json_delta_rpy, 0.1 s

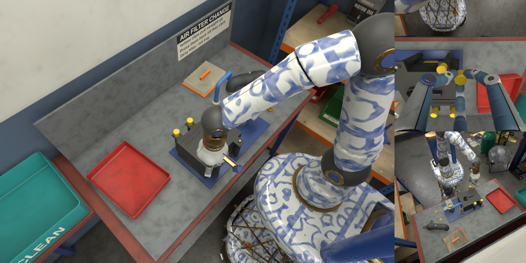R 349 188 1006, 0 0 -100, 50 87 0, 14, tips 0 -14 147, 13 8 146, -13 7 147. Base. Camera 160 459 1725, 36 -39 -85, -73 -69 1

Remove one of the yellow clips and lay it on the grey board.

{"arm": {"position": {"x": 0.4, "y": 16.8, "z": -12.8}, "grip": 0.00}}
